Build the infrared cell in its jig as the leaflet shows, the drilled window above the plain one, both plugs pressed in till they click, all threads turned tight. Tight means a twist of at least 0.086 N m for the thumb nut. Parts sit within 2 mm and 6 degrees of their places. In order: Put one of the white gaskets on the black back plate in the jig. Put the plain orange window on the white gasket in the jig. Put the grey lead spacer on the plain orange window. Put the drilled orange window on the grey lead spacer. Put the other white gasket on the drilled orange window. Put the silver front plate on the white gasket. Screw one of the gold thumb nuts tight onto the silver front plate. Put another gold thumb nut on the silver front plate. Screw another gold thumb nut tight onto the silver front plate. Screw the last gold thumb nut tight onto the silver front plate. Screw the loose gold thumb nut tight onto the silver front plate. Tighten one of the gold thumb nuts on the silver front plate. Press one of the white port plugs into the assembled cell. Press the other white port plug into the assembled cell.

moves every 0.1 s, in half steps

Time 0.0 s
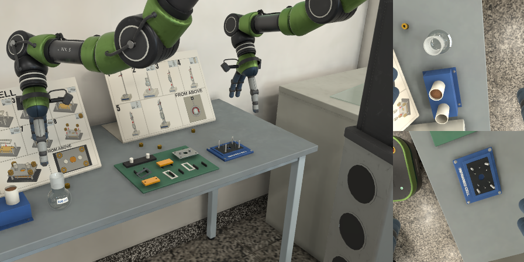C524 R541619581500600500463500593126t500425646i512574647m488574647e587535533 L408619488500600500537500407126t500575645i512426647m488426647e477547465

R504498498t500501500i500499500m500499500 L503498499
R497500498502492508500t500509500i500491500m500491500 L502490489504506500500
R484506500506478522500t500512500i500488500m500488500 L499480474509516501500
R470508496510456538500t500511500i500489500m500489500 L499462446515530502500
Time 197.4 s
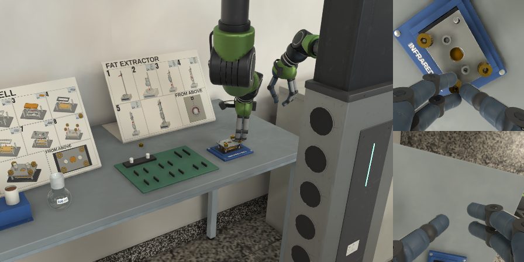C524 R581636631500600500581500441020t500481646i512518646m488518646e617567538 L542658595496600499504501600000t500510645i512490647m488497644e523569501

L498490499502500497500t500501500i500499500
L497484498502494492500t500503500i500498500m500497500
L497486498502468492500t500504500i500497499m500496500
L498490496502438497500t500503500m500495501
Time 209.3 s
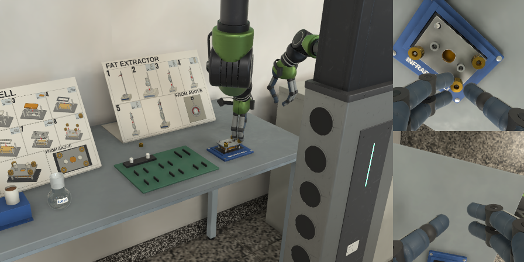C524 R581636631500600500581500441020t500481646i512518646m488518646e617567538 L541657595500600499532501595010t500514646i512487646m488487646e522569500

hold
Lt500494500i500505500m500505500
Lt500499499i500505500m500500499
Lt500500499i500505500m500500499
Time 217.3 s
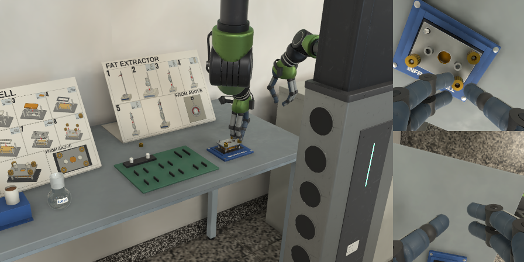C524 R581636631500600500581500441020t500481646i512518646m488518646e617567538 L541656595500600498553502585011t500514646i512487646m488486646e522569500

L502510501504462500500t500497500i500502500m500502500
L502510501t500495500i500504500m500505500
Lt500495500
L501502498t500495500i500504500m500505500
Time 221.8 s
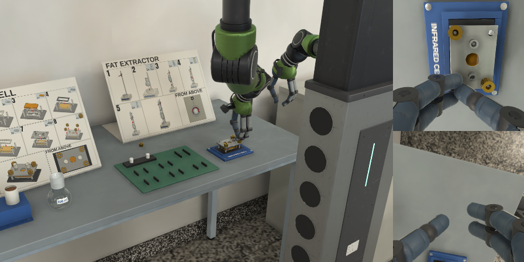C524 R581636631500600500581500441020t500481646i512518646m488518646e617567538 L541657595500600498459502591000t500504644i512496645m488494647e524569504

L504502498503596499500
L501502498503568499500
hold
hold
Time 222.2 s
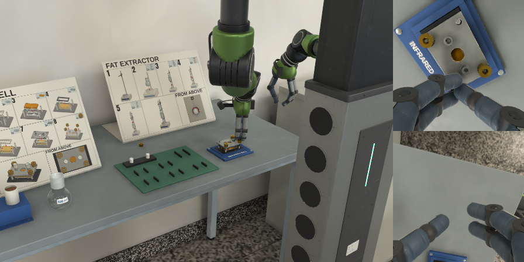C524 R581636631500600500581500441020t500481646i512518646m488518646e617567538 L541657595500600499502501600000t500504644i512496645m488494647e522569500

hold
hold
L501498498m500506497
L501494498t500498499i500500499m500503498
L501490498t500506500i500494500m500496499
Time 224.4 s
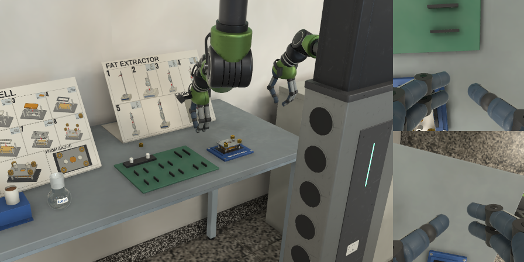C524 R581636631500600500581500441020t500481646i512518646m488518646e617567538 L502650598501600500451500587020t500519646i512482646m488482647e520569500

L364500505499454502500
L362500504499454502500
L363498507499456502500
L361500506501456503500
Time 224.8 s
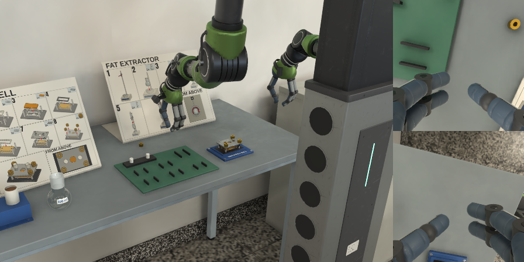C524 R581636631500600500581500441020t500481646i512518646m488518646e617567538 L478650599501600500430501571020t500519646i512482646m488482647e516568508

L366512506501454503500
L376526505501454503500
L406542505499454502500
L439548501499458502500
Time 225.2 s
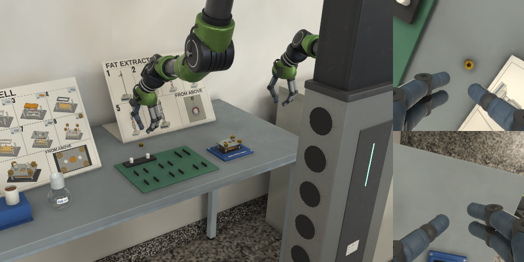C524 R581636631500600500581500441020t500481646i512518646m488518646e617567538 L459653600501600500415500552020t500519646i512482646m488482647e508565520

L471536501501470503500
hold
hold
hold
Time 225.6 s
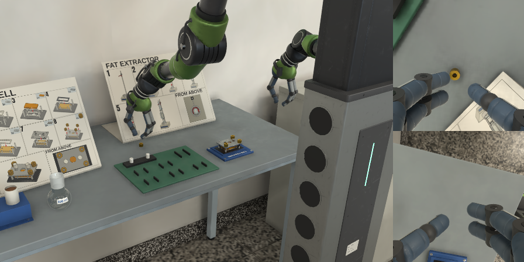C524 R581636631500600500581500441020t500481646i512518646m488518646e617567538 L453659601500600500407500538020t500519646i512482646m488482647e505563526

L502498497500500500500
hold
hold
L499514497t500498499i500501500m500501500
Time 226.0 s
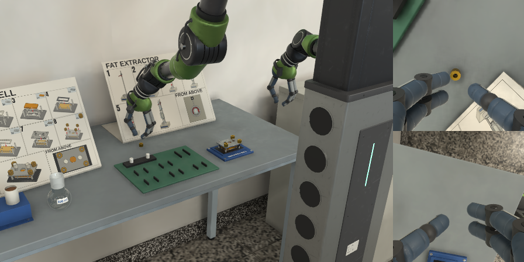C524 R581636631500600500581500441020t500481646i512518646m488518646e617567538 L453659601500600500407500538020t500519646i512482646m488482647e505563526

L500528496t500494498i500504499m500504499
L501536494498500499500t500498500i500501500m500501500
L502534497t500496499i500503499m500503499
L501528498t500502501i500499501m500499501
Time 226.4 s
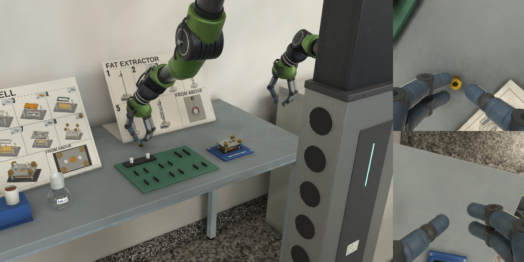C524 R581636631500600500581500441020t500481646i512518646m488518646e617567538 L453664600500600500407500538014t500516645i512484646m488484646e503561529

L502522497t500498500i500502500m500502500
Lt500499501i500502501
L502504497t500496500i500505500m500505500
Lt500496500i500505500
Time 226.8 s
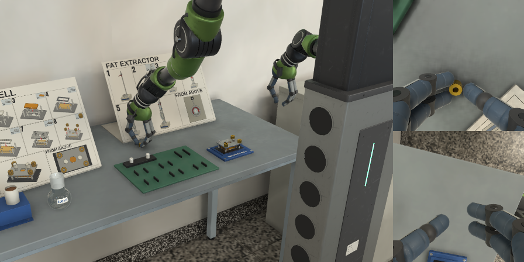C524 R581636631500600500581500441020t500481646i512518646m488518646e617567538 L453667600500600500407501538009t500513645i512487647m488487646e502560532

Lt500496500i500505500m500504500
Lt500496500i500505500m500505500
Lt500501500i500505500m500501500
Lt500498499i500502499m500502499
Lt500494497i500504498m500504498
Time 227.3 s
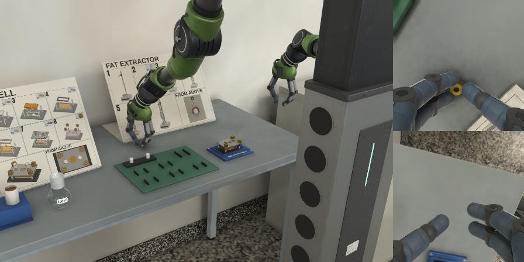C524 R581636631500600500581500441020t500481646i512518646m488518646e617567538 L454667600500600500407501538005t500512646i512491647m488489647e502559532

Lt500490496i500505497m500506497
hold
Lm500506498
Li500506497
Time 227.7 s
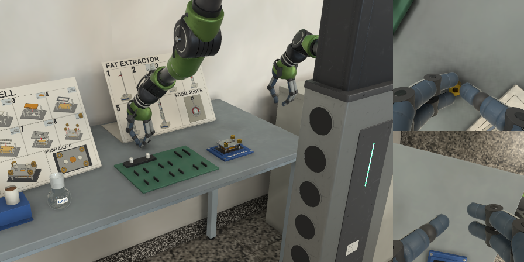C524 R581636631500600500581500441020t500481646i512518646m488518646e617567538 L454667600500600500407501538003t500510645i512491646m488490646e502559532

Lt500493497
hold
hold
hold
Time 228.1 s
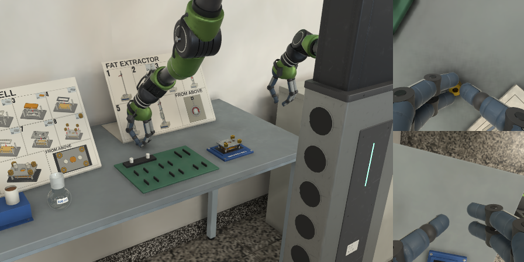C524 R581636631500600500581500441020t500481646i512518646m488518646e617567538 L454667600500600500407501538002t500510645i512491646m488489647e502559532

L501492498
L501484498
L501478498
L501476498
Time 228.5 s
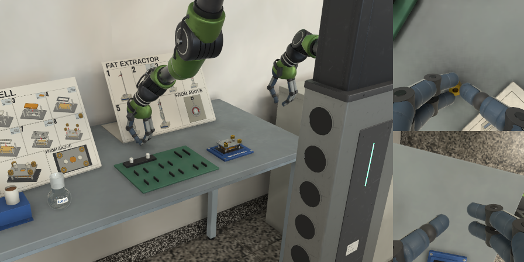C524 R581636631500600500581500441020t500481646i512518646m488518646e617567538 L454665600500600500407501538002t500510645i512492646m488489647e503560530

L501482498
hold
hold
hold
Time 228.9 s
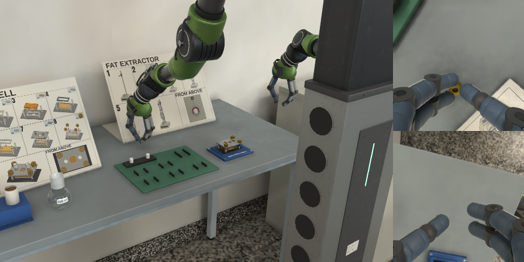C524 R581636631500600500581500441020t500481646i512518646m488518646e617567538 L454663600500600500407500538002t500510645i512492646m488489647e504561528

L504488498500462500500
L508476498500422500500i500505498m500507497
L513464498500392500500
L519458500500382500500
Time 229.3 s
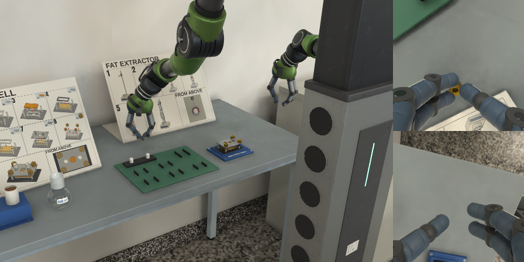C524 R581636631500600500581500441020t500481646i512518646m488518646e617567538 L455659600501600500400501495002t500510645i512492646m488490646e503560532

L529454499499380502500
L541452497499380502500
L554458495497380501500
L562464493498382499500
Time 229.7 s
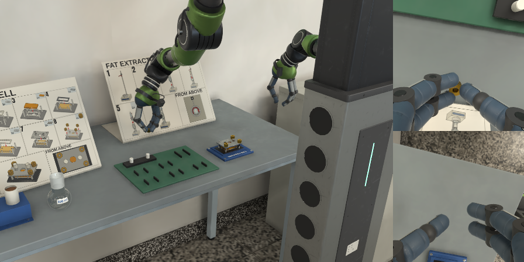C524 R581636631500600500581500441020t500481646i512518646m488518646e617567538 L462652599500600501428501431002t500510645i512492646m488490646e503556539

L570476493498382499500
L573486490499382497500
L577492492499380497500
L577494492498380496500
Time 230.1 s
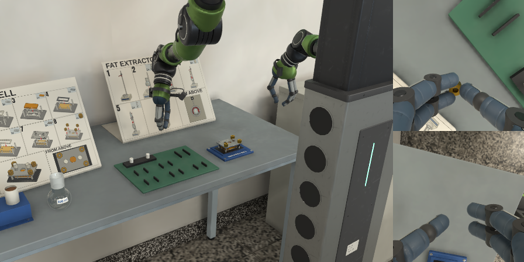C524 R581636631500600500581500441020t500481646i512518646m488518646e617567538 L474650599499600502490502401002t500510645i512492646m488490646e503554543

L578496490498380496500
L578496490499380497500
L578498490499380497500
L578498490499380497500
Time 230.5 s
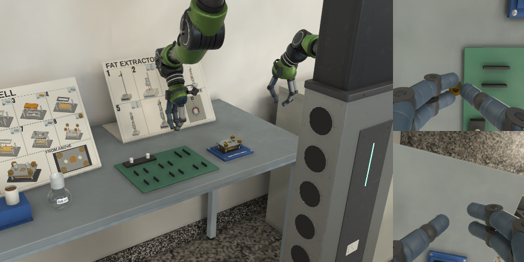C524 R581636631500600500581500441020t500481646i512518646m488518646e617567538 L487650598498600500557501418002t500510645i512492646m488490646e505557539

L578498490500380496500
L578500490502380497500
L578500490502380497500
L580500492502380497500
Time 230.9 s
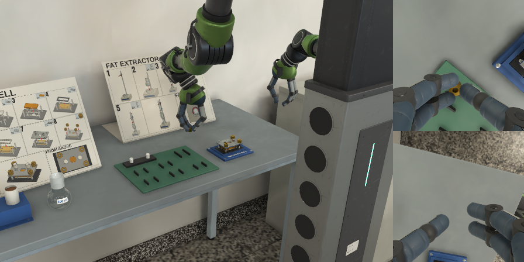C524 R581636631500600500581500441020t500481646i512518646m488518646e617567538 L500650596498600500597501474002t500510645i512492646m488490646e510563526

L579500493502380497500
L579500493503380499500
L577502492503380499500
L575506491503380499500
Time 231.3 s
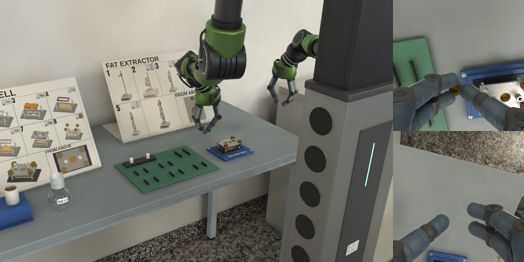C524 R581636631500600500581500441020t500481646i512518646m488518646e617567538 L513650595498600498590502543002t500510645i512492646m488490646e517568510

L564512494504380498500
L551516496505382499500
L536518498505390499500
L527518498504400500500
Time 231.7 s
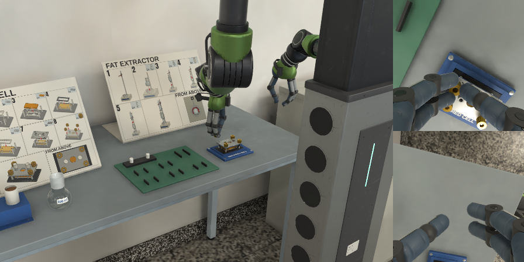C524 R581636631500600500581500441020t500481646i512518646m488518646e617567538 L521653594500600498543502590002t500510645i512492646m488490646e521569499

L519514500504418500500
L514508499504450500500
hold
L503500499
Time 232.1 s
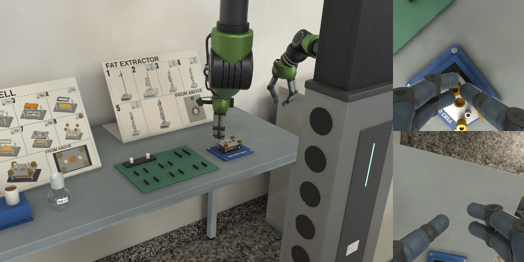C524 R581636631500600500581500441020t500481646i512518646m488518646e617567538 L523655595500600500515500599002t500510645i512492646m488490646e521569496

hold
hold
L499504497504498498500
L499506497507498497500
L499510497505500496500
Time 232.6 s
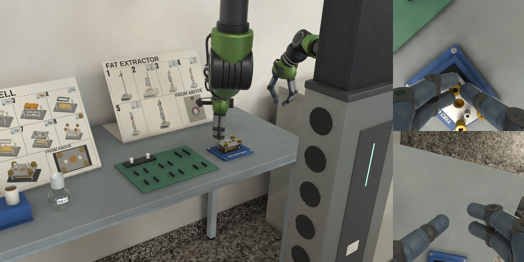C524 R581636631500600500581500441020t500481646i512518646m488518646e617567538 L523656595501600502514498599002t500510645i512492646m488490646e521569496

L499510497504500498500
L501510498
L501508498501504498500
L501506498500528500500
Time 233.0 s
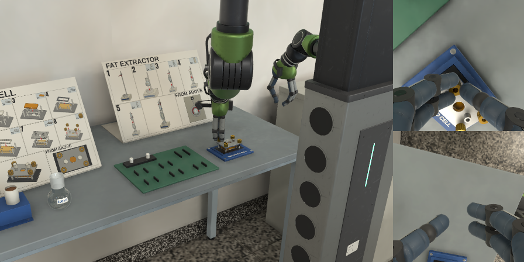C524 R581636631500600500581500441020t500481646i512518646m488518646e617567538 L523658595502600503515497599002t500510645i512492646m488490646e521569496

L501504498500556500500
L503500499500576500500
L504500498500594500500
L504500498500616500500i500503499m500507497
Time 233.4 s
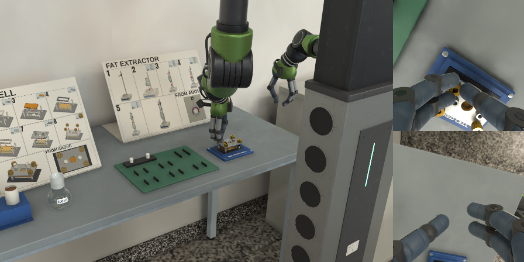C524 R581636631500600500581500441020t500481646i512518646m488518646e617567538 L523658595502600502545497589002t500510645i512492646m488490646e521569499

L504500498501634498500
L502500497501642498500
L502498497501644498500
L502498497498644499500
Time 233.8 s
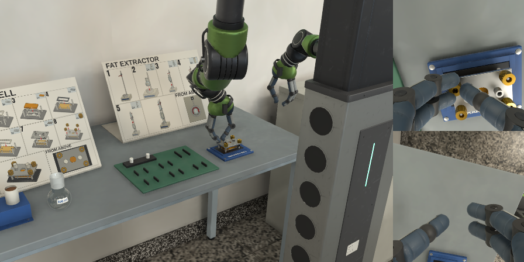C524 R581636631500600500581500441020t500481646i512518646m488518646e617567538 L524658594503600500597497523001t500510645i512492646m488491646e518568512

L500498496498644499500
L500500496498644499500
L499500495497644501500
L499500495499646502500
